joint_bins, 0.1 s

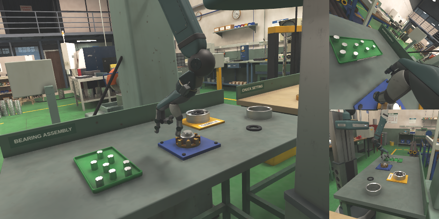R joints -42 77 126 -59 3, 311 247 84, -2 2 -100, 77 64 0, 39, tips 15 18 124, 15 100 126, 7 44 74. Torso joints 969. Base. Camera -348 425 318, 94 -24 -23, -27 -96 -9

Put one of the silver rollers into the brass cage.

117 127 125 132 131 96 129 123 128 128 124 129 128 128 128 128 128 128 128
